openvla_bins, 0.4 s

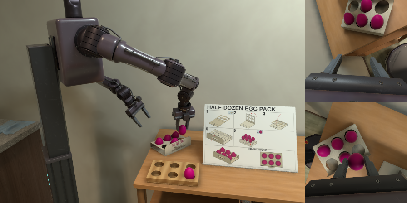R 162 142 1358, -2 85 53, 97 -12 22, 43. L -49 116 1476, 57 78 25, -58 60 -55, 74. Base. Camera 677, -5 -95 -31

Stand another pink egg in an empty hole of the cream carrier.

131 124 143 128 110 123 94 128 128 129 128 128 128 171 128 128 128
